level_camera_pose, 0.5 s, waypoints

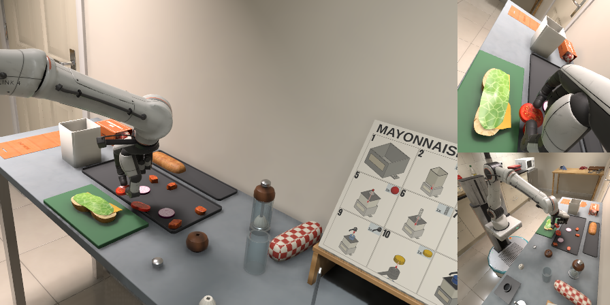R -228 568 991, 0 100 0, -48 0 88, 14, tips 24 42 155, 24 91 156, 9 63 96, -14 59 84, -31 57 77. Base. Camera 632, 3 40 92, 100 -8 0
R443642498500600500452500588014t500500500i500500500m500500500r500500500l500500500 B500500500

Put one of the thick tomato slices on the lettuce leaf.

R435642489500600500493500600000t501503499i500497499r500500499 B500501500
